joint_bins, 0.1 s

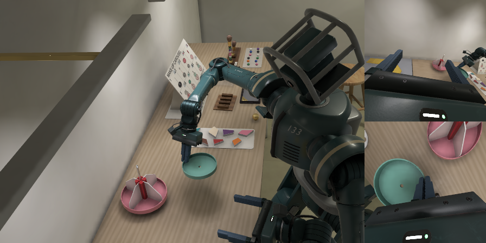R joints 75 75 -79 126 -100 68 12, 409 -252 161, 28 24 -93, 64 -76 -1, 3. L joints 11 35 33 135 -92 72 -13, 410 262 394, 75 -66 -7, -66 -75 0, 110. Torso joints 409. Base. Camera 619 872 1171, -16 -79 -59, -95 28 -12

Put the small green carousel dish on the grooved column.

133 116 131 116 124 139 149 0 128 128 128 128 128 128 128 255 128 128 128 128
